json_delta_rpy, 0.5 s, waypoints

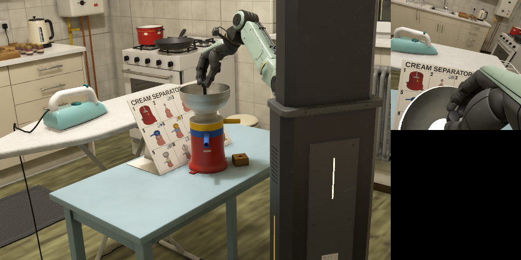R 484 160 327, -9 33 -94, 97 26 0, 16, tips 19 37 149, 31 71 150, 8 73 149, -14 51 70. Base. Camera -1189 544 723, 93 -19 -32, -22 -98 -5

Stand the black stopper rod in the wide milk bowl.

{"arm": {"position": {"x": -0.1, "y": -0.1, "z": 2.3}, "grip": 0.17, "thumb": {"thumb_x": 0.0, "thumb_y": -1.0, "thumb_z": 0.0}, "index": {"index_x": -0.1, "index_y": 1.1, "index_z": 0.0}, "middle": {"middle_x": 0.0, "middle_y": 1.0, "middle_z": 0.0}, "ring": {"ring_x": -0.1, "ring_y": 0.4, "ring_z": -0.6}}}
